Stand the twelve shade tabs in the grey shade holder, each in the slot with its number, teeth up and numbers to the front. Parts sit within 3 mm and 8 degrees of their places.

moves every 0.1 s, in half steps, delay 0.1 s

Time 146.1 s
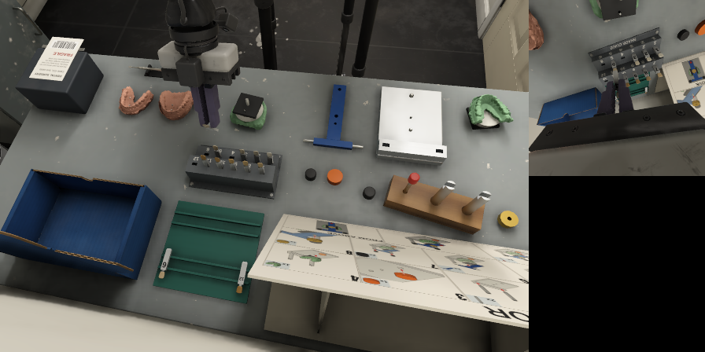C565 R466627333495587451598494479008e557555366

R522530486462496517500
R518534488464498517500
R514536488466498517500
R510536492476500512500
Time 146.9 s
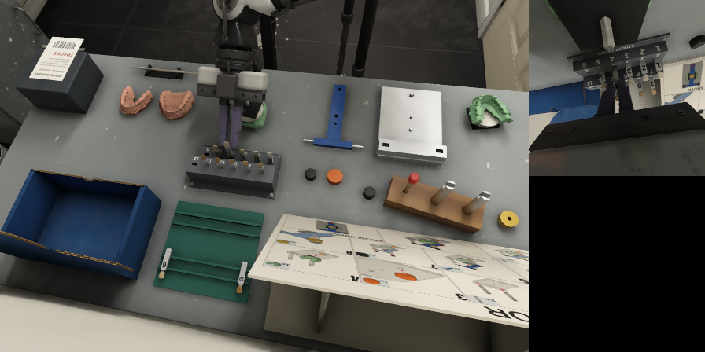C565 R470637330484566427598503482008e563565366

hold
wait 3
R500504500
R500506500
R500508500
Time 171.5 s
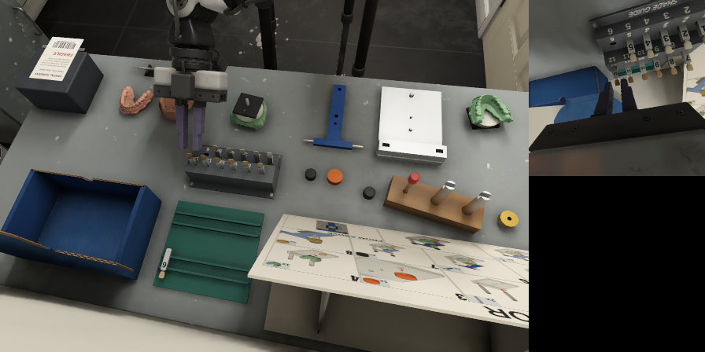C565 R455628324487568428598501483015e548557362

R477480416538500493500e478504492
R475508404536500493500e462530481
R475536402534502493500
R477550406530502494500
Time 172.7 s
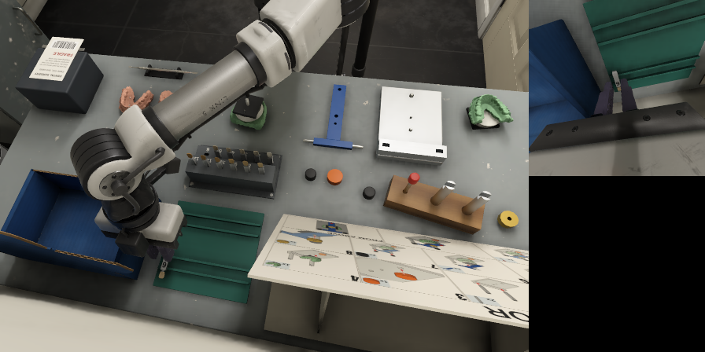C565 R444646282497598479598499482015e513579354

hold
hold
hold
hold
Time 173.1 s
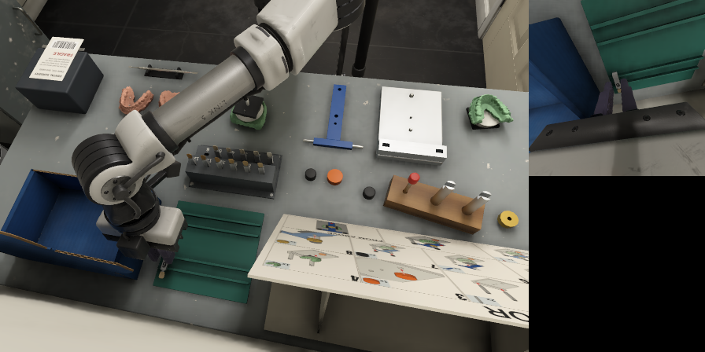C565 R444646282497598479598499482015e513579354

hold
hold
hold
R500504498
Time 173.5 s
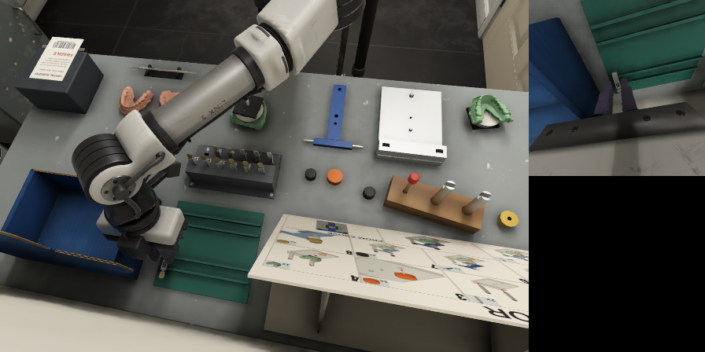C565 R444646282497598479598499482015e513579354

R500508498500500502500
R500512498
R500514500
R500512500
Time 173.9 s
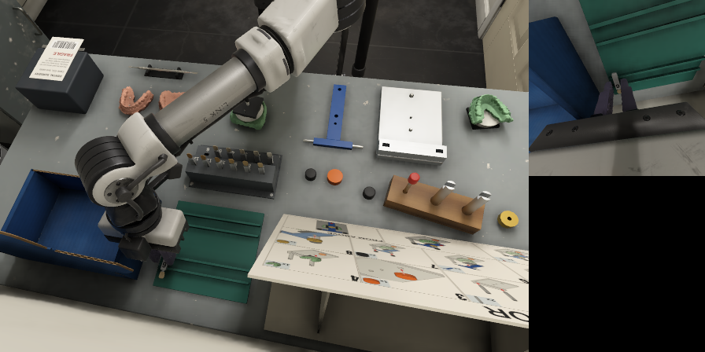C565 R444648281496598479598500482015e513581354

R500508500
hold
hold
R500500500
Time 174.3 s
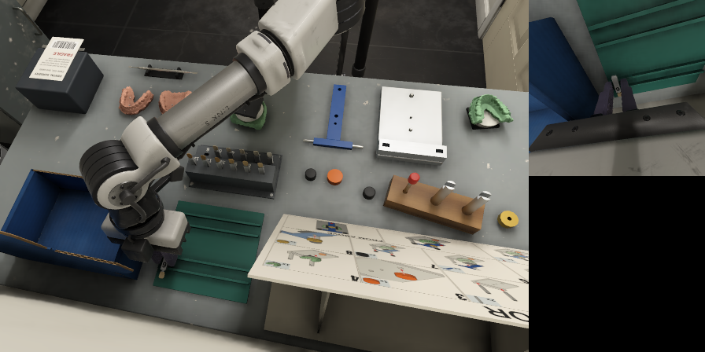C565 R444650281496598479598500482015e513581354

hold
hold
R500500500500500500485
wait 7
R500488502
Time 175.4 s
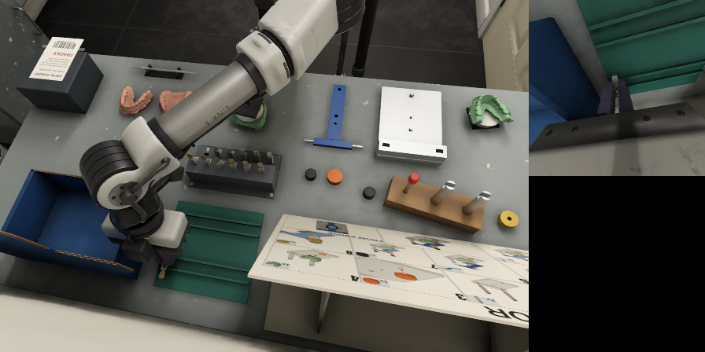C565 R444650281496598479598500482008e513581354

R500472508
R500448526500504500500
R501434548500506500500
R503426570500508500500
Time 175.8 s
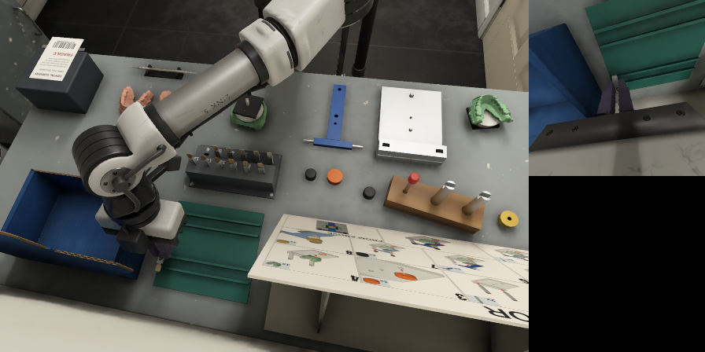C565 R444641286495598478598500480008e518575354

R503430586502510500500
R502442600502510500500
R502456610502510500500
R502476616502510500500
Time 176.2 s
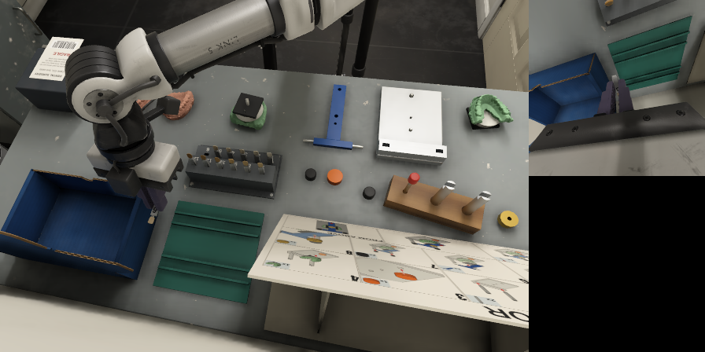C565 R445628305494597478596500473008e530566356

R504498616502510498500
R502522614502510498500
R502542610502510500500
R502562604502510500500
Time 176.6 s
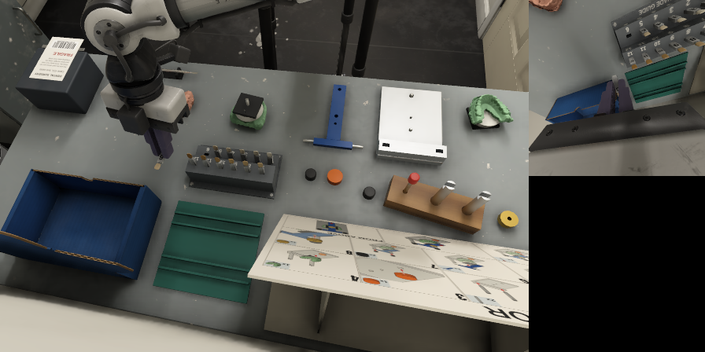C565 R445631327493597479594500467008e537563357

R503574594500510500500
R501578578500510500500
R501576562500508500500
R501562540e498532494
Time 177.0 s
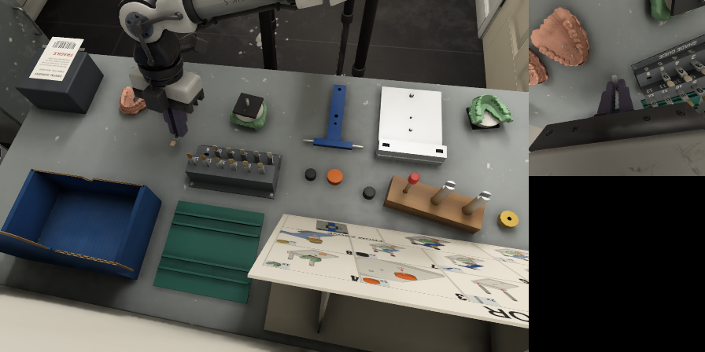C565 R446645344491597479592500461008e539567357

R500542522e498530494
R500522508502502500500e500514498
R500510502e498506498
hold
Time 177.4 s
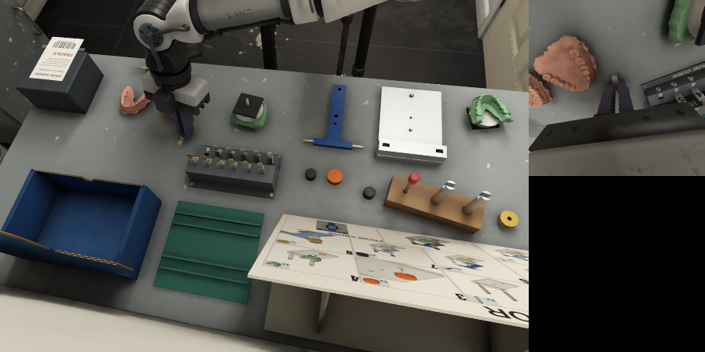C565 R446651347491598480592500460008e539571356

hold
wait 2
R500500500500500500510
R500500500500500500507
hold
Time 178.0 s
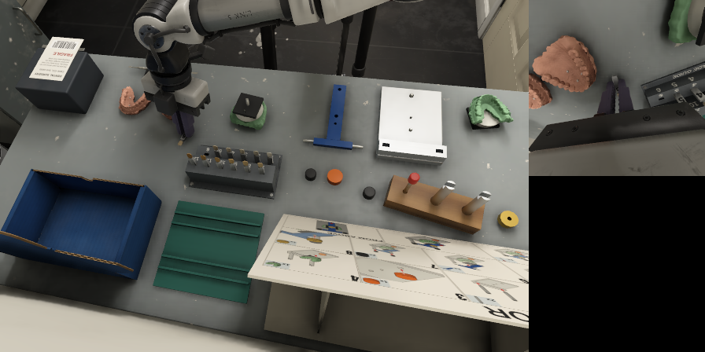C565 R446651346491598480592500460008e539571356

hold
R500500500502500498500
R500500500506500496500
R498498498514500494500
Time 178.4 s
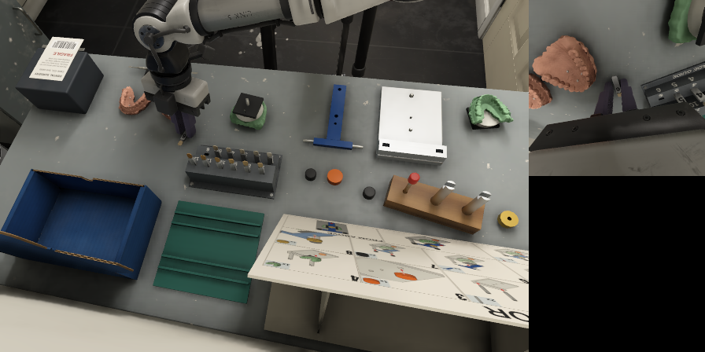C565 R446651347492598481592500460015e538571356

R498496498524500490500
R500496498532500486500
R498494498534502485500
R498496498536502485500
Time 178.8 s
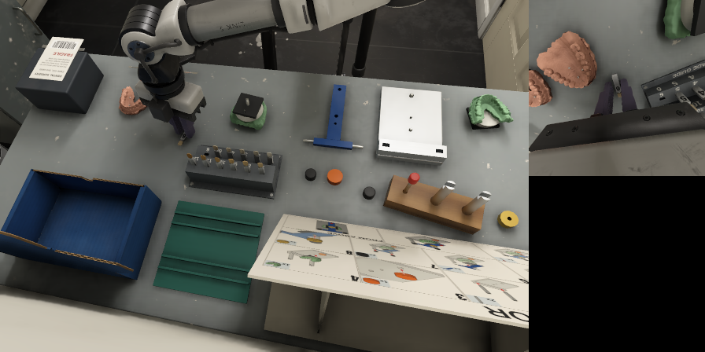C565 R446651346500600498591500460015e533574355

R498496498536502485500
R498498498536500483500
R498498496534502483500
R498500498534502483500
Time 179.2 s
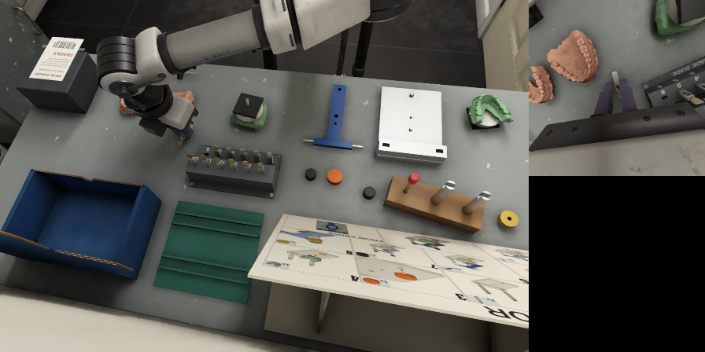C565 R445650346510597523591500458015e525578354

R498502498534502485500
R498502498534500485500
R498502496534502485500
R498502496528502486500
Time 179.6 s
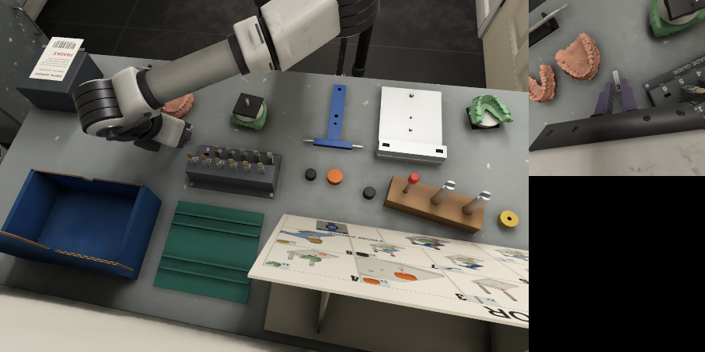C565 R445650345520587544591501458015e514584354

R498502498520502490500
R500502500512500494500
hold
R500500500
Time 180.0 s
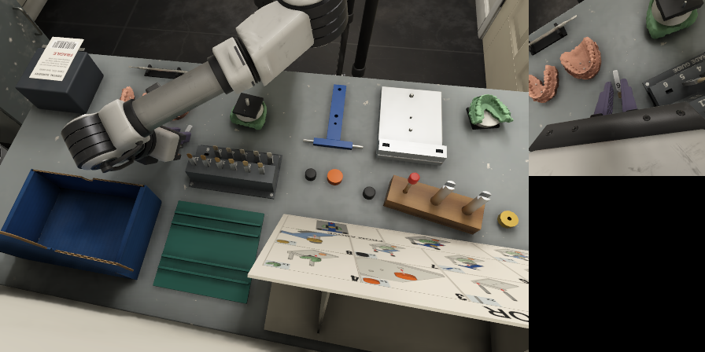C565 R445650345526579555590501457015e507587355

hold
hold
R500500500500500500485
hold
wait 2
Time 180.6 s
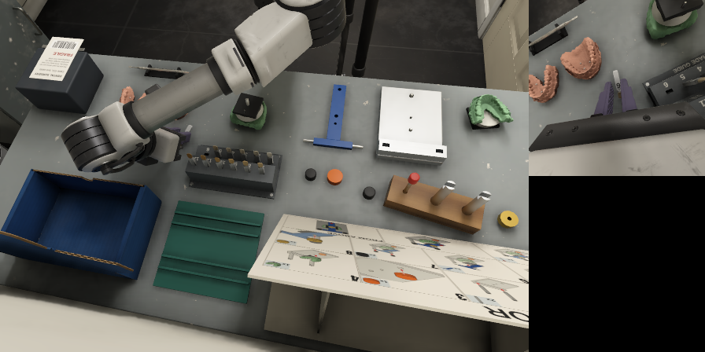C565 R445650345526579555590501457008e507587355

hold
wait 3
R500488498e500482500
R502474498496500500500
R506468494484500502500e522446498
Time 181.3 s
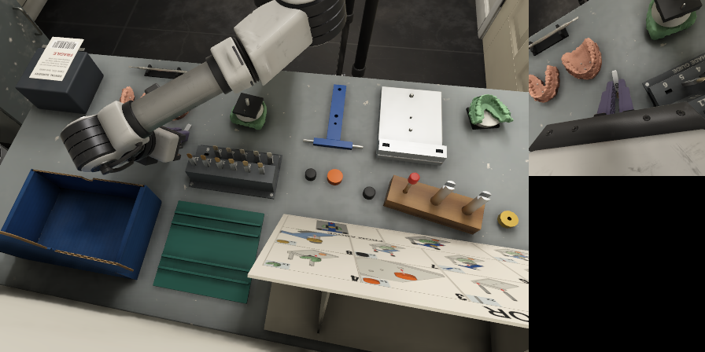C565 R445648344526580555590500457008e508584355

R512472490472498504500
R516478486464496507500
R518484484462496507500
R518484484460496507500
